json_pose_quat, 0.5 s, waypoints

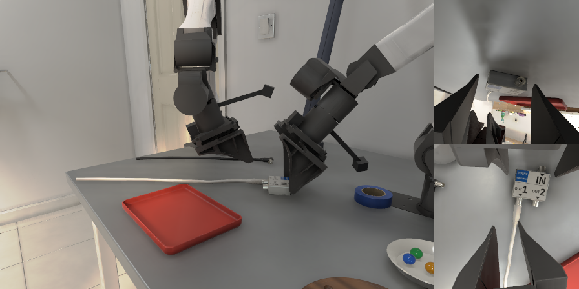R 198 -23 865, -31 21 -93, 55 83 0, 31. L 159 67 821, 43 -48 -76, 75 67 0, 75. Camera 651 376 1053, -65 -71 -26, -73 68 -2
{"right": {"position": [0.198, -0.023, 0.865], "rotation": [0.180, -0.284, -0.940, -0.055], "gripper": 0.031}, "left": {"position": [0.159, 0.067, 0.821], "rotation": [0.315, 0.383, 0.857, -0.141], "gripper": 0.075}}

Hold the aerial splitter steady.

{"left": {"position": [0.160, 0.067, 0.815], "rotation": [0.317, 0.383, 0.856, -0.142], "gripper": 0.066}}
